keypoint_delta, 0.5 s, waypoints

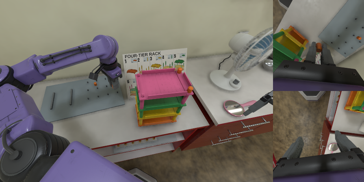R 366 318 132, 0 100 0, -49 0 87, 94. L -112 445 397, 0 100 1, -69 0 72, 19. Base. Head 27 51. Camera 690, 0 78 63, 100 0 0

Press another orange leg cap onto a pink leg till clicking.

R500500500 L587412434525500492476500507 B500500500
